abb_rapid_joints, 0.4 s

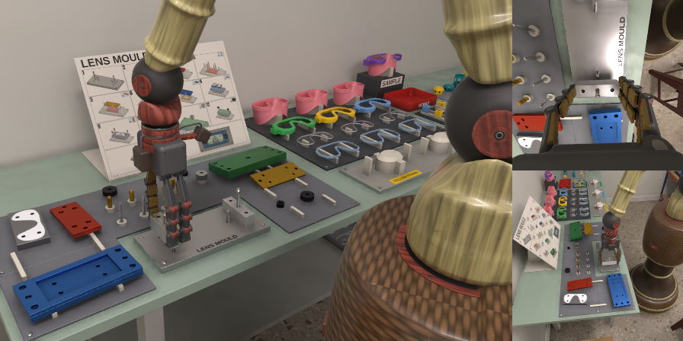R joints 6 20 35 99 0 26 -65, 536 -57 57, 0 0 -100, -86 51 0, 83. Torso joints 235. Base. Camera 108 604 573, 32 -83 -46, -93 -38 4
MoveAbsJ [6.4,19.6,35.0,98.7,-0.3,26.5,-65.4], vmax, fine, tool0;
g_MoveTo 83.5;
Set_torso [234.7];
Set_base [0.0,0.0,0.0];

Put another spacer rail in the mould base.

MoveAbsJ [6.4,21.2,35.9,98.0,-0.3,24.6,-65.4], vmax, fine, tool0;
g_MoveTo 68.7;
Set_base [0.1,0.0,0.0];
